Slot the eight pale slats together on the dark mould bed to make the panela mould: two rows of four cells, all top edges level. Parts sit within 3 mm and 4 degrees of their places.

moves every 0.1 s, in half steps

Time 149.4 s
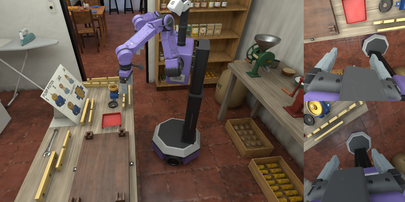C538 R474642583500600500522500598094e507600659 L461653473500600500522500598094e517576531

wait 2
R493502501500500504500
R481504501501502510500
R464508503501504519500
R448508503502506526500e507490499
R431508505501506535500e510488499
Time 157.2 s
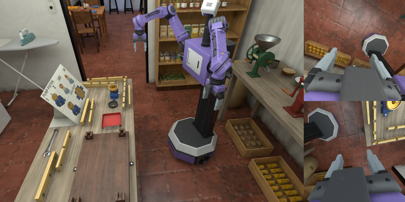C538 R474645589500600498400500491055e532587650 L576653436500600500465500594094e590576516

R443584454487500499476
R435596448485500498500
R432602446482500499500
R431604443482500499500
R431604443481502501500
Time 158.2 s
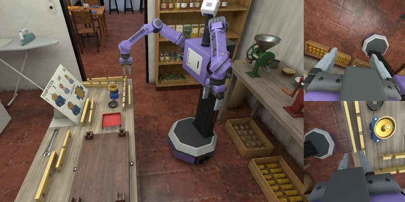C538 R446687567503597476400501491031e505611633 L576654436500600500465500594094e590576516

R454604463483502502500e462578470
R471590474487502502500e476562482
R484570487490502501500
R494540494
R498518499
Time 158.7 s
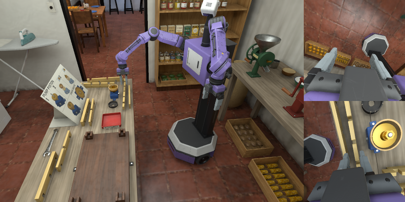C538 R440704561503595468400501492031e499624629 L576653436500600500465500594094e590576516

R498504499499500502500
hold
R500500500
R500502500
R499516502
R499534502
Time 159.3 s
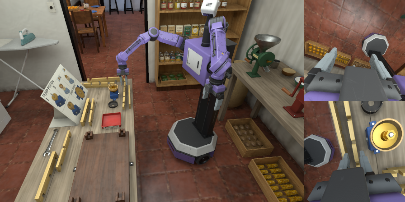C538 R440705561503595468400500492031e499624629 L576654436500600500465500594094e590576516

R499550502
R500558500
R500554500
R500546500
R500528500
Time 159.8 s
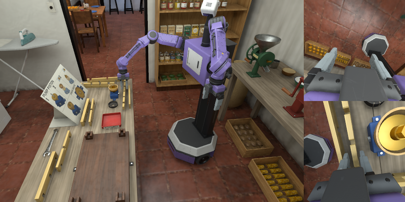C538 R439716561503595468400500492031e498630627 L576654436500600500465500594094e590576516

R500514500
hold
R500500500500498500469
hold
hold
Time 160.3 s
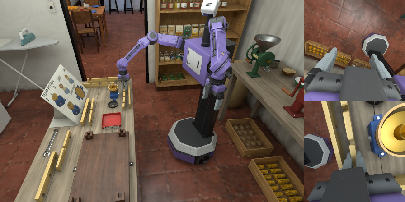C538 R439718561503595468400500491013e497631626 L576653436500600500465500594094e590576516

hold
R500496500
R500478500
R500454500
R500420500
R502398501
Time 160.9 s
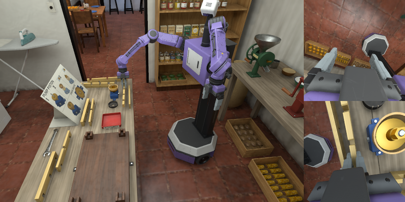C538 R439712561503595468400500491014e498627627 L576654436500600500465500594094e590576516

R500394500
R502410501
R500442500500500500500
hold
hold
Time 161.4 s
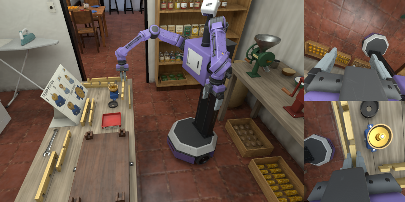C538 R439696561502595468400500491014e501619629 L576654436500600500465500594094e590576516

hold
R509484509500512500500
R516466520500526500500
R527446533498542499500e533438553
R536436543498552499500e545428559
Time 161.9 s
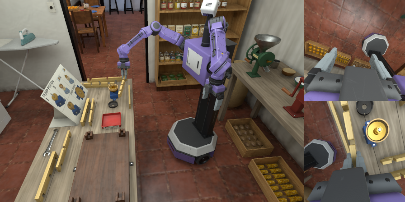C538 R441692564498595468400499504014e504614633 L576654436500600500465500594094e590576516

R542434548498554499500
R542440551500554500500
R537452544501542498500
R531464535501528498500
R519480520501514498500
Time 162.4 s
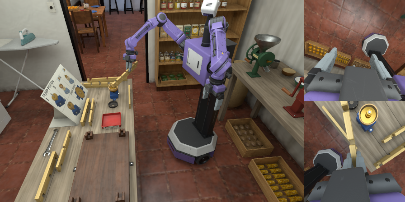C538 R450679574487594470408499539014e515599643 L576653436500600500465500594094e590576516

R509490509
hold
hold
hold
hold
B502500505
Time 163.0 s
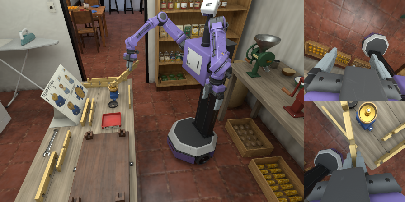C538 R450679575487595471408500540014e516598644 L576654436500600500465500594094e590576516

B506500514
B511500525
L499502497 B516501535
B520501545
R500500496 L502502497 B524501554
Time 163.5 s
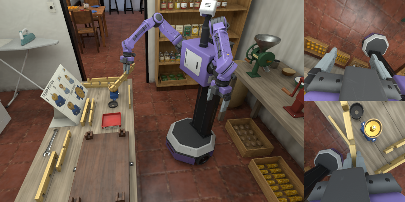C538 R446679558490595469405500531014e505598633 L584653432500600500456500590094e590576512

B528502561
B531502569
R500500496 B534502575
L501502498 B536503579
L503500499 B538503583
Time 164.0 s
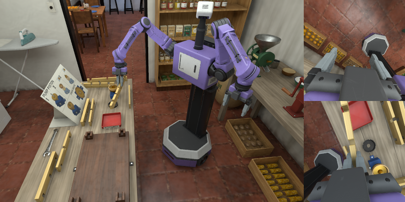C538 R441679517496595468401500510014e480598598 L602653423500600500438500579094e592576502

B539503585
B539503585
B539503587
B538503585
B537503582
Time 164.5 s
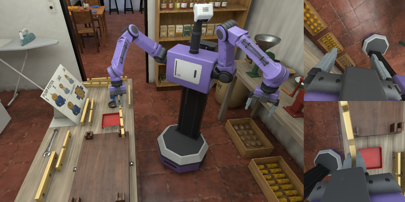C538 R450679455507595469403500477014e461598549 L634653420500600500416500554094e598576492

B536503578
B534503572
R502498501498500499500 B530502565
B526502558
R500496504 B523502550
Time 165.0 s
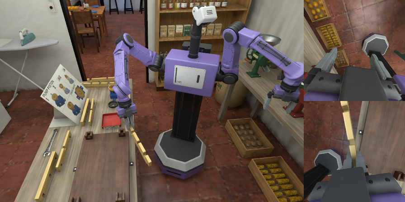C538 R471679411515595471411500454014e458598506 L657654423500600500405500531094e604576484

L498498503 B519501542
B515501531
B510501521
R496498503 L499498502 B506501512
R495498504 L499498502 B505501500
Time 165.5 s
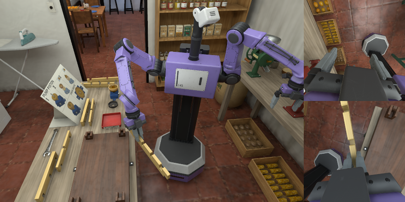C538 R482679395518595473417500445014e459598489 L666654426500600500402500521094e607576482

L499498502 B513501486
B526500470
L496502491 B540499453
R493508492 L492504486 B551498439
B560497430
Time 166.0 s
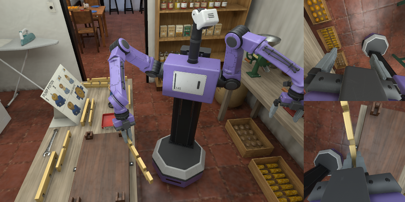C538 R465678392515594471411500454014e452598486 L651654402500600500405500532094e598576463

L495498497 B565496423
B567495420
R498498503500502500500 L497498501 B566495422
B562495428
L499500502 B555496436
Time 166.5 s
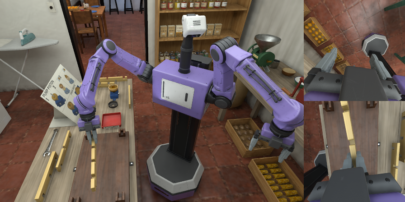C538 R422679391507595468402500479014e434598486 L605654353500600500416500555094e570576426

B545497448
R504494505 B533498463
R507494504 L510498508 B519498479
R508494502
R509494500499498502500 L510498506
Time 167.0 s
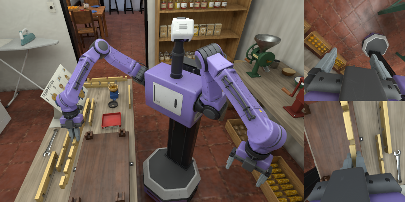C538 R402679395503595468400500491014e427598488 L579654335501600501424500565094e554576412

hold
hold
hold
hold
hold
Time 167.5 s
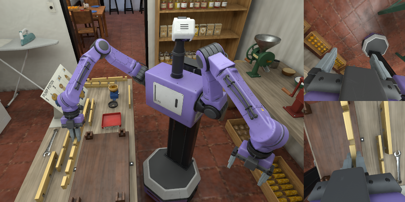C538 R403679395503595468401500490014e427598487 L581654336500600500423500564094e555576412

hold
hold
hold
hold
R503522499 B500500500
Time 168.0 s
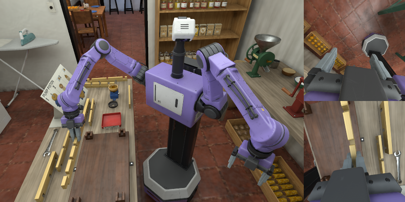C538 R404679395503595468401500490014e427598487 L581654336500600500423500564094e555576412

R505546498
R506574497
R506586494
R506592494
R506590497
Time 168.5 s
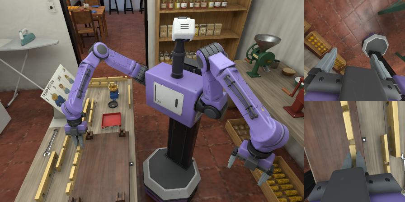C538 R405693394503595468401500490014e425602483 L581653336500600500423500564094e555576412

R505578498
R503564499
R500546500
R500534500
R500530500
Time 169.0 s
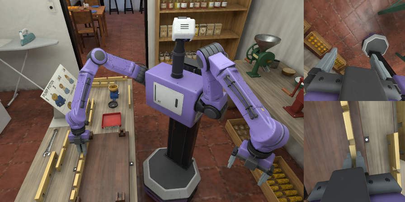C538 R405707393503595468401500490014e423607478 L581653336500600500423500564094e555576412

R502532501
R500524500500500500500
R500512500
hold
hold
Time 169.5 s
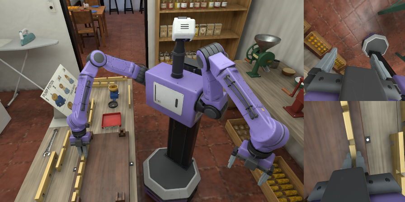C538 R405711393503595468401500489014e422609476 L581653336500600500423500564094e555576412

R499502502500500500518
hold
R500502500
hold
R502486501
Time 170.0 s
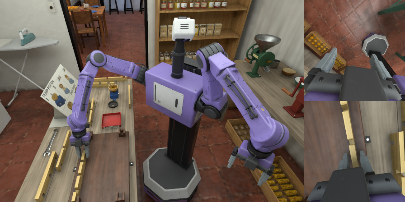C538 R405711393503595468401500489032e422609476 L581653336500600500423500564094e555576412

R500464500
R497436505500496500500
R493414512503488499500e501478544
R483412534504474500500
R464424565506460501500
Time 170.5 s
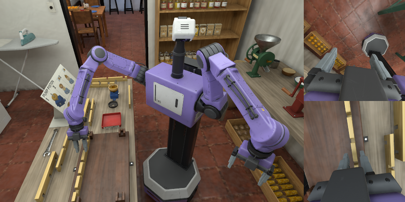C538 R404698395505595469401500483032e422605483 L581654336500600500423500564094e555576412

R448450593506450501500
R441474607506442501500
R443494610508438502500
R449502607507436504500
R457506602507434504500
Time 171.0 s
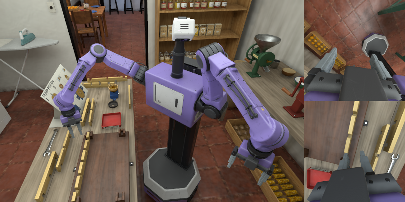C538 R394692414514596476414500450032e417610501 L581653336500600500423500564094e555576412

R462504600505434503500
R467506601505434503500
R469506602504434505500e494538561
R471506601504434505500e496538560
R474504600504434505500
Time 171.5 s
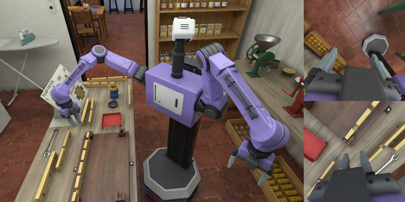C538 R386693437520597488451499413032e416618515 L581653336500600500423500564094e555576412

R476504604504434505500
R477504606503436506500
R478504614503436506500
R479504619503436506500e517590585
R479504624502436505500e522628588
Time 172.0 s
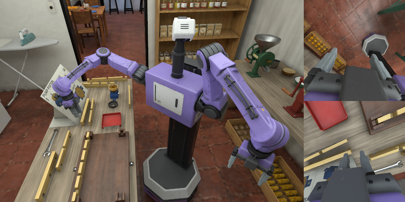C538 R382693460519598499496499400032e418629530 L581654336500600500423500564094e555576412

R479506628501438507500e532656582
R478508634501446507500e544648568
R479508640502454508500e554616560
R480506642502464508500e559586554
R482504643501474507500e562558553
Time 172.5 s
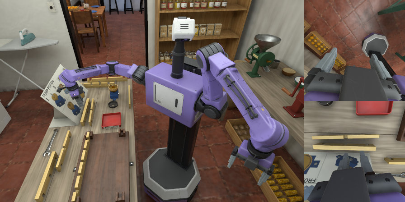C538 R378694488513599503534499406032e427658545 L581653336500600500423500564094e555576412

R485504643501484507500e563538551
R486506641501494507500e563520551
R488506640501502507500e562508548
R489504638502508505500e560502545
R491504639500514504500e556500538
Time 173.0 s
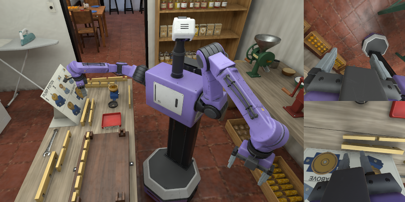C538 R375695517507600502538499408032e441664556 L581653336500600500423500564094e555576412

R491504639499520506500e550500533
R491504639499522506500
R491504639501524507500e541504521
R492504638501522507500e533508514
R494504638501520507500
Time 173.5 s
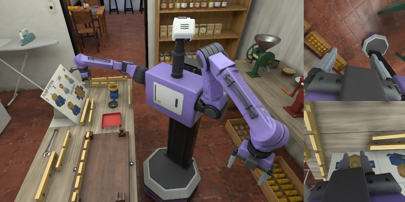C538 R373696546503600500524499403032e451665561 L581653336500600500423500564094e555576412

R494506638501520507500
R495510639502524505500
R495520632501524503500
R496536622502522501500
R497548595502516501500e485522485
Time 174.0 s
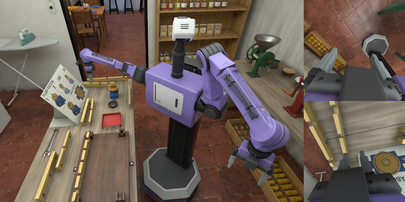C538 R372698572500600499509499400032e451668560 L581653336500600500423500564094e555576412

R498554561e493524487
R500544530e497524489
R499526511e500512496
hold
hold
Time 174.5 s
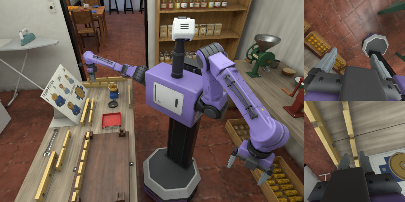C538 R372707582500600500504500400032e450671558 L581653336500600500423500564094e555576412

R502500501
hold
R499510502
R497524501
R496542500
R497554501500502500500
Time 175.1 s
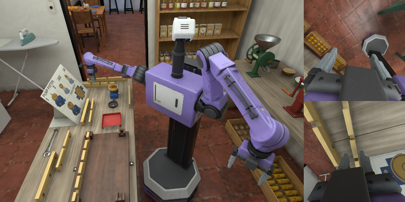C538 R371711583500600500504500400032e450672558 L581653336500600500423500564094e555576412

R497556501
R500550500e500520491
R500534500500500500500
hold
R500506500
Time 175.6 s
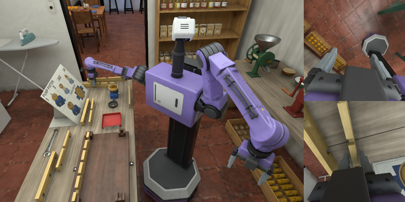C538 R371720583500600500503500400032e450675557 L581653336500600500423500564094e555576412

hold
R500500500500500500468
R500500500
hold
hold
R500488500
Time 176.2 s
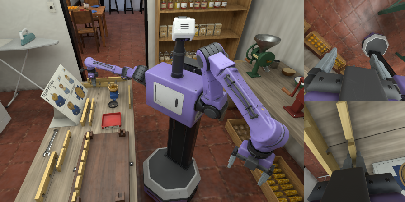C538 R371720583500600500503500400014e450675557 L581653336500600500423500564094e555576412

R500468500
R500438500
R500408500e492470510
R501394498e490464510
R501400498e486464508
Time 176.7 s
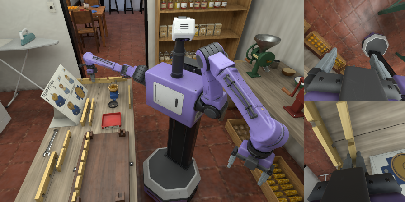C538 R371707583500600500503500400014e449671558 L581653336500600500423500564094e555576412

R500426500
R500458500
hold
hold
R500498500
hold
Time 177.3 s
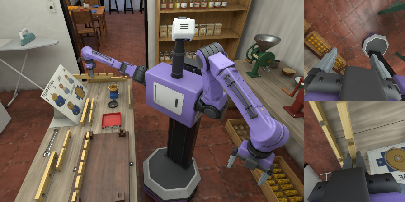C538 R371698583500600500503500400014e448667559 L581653336500600500423500564094e555576412

R501484498
R501460498
R507436483500510500500e511456518
R517422452500526500500e533434532
R531428416500544500500e549430539
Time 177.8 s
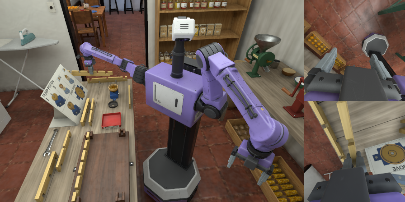C538 R373688579500600501495501400014e450661562 L581653336500600500423500564094e555576412

R544444389500556500500
R551464372498564499500
R553480367498566499500
R553490365498568499500
R551494364497570501500
